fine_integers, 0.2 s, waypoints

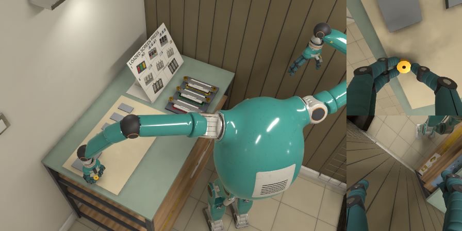R 267 -350 1153, 0 0 -100, 0 100 0, 126, tips 0 -75 146, 12 74 147, -12 74 147. L 92 769 825, 0 -1 -100, 45 -89 1, 19, tips 0 20 146, 12 -17 147, -12 -16 147. Base. Camera -711 571 2262, 60 -15 -79, -23 -97 0
26733,-34976,115287,-3,31415,-14,12610,0,-7490,14558,1152,7363,14674,-1151,7364,14674,9150,76905,82513,30428,7218,-41,1915,0,1988,14556,1152,-1721,14666,-1152,-1554,14654,0,0,0

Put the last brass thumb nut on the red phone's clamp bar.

26731,-35006,115305,-3,31415,-13,12610,0,-7487,14560,1151,7360,14675,-1152,7360,14675,9156,76891,82497,30426,7214,-42,1575,0,1688,14556,1152,-1520,14666,-1151,-1554,14554,1,-6,0
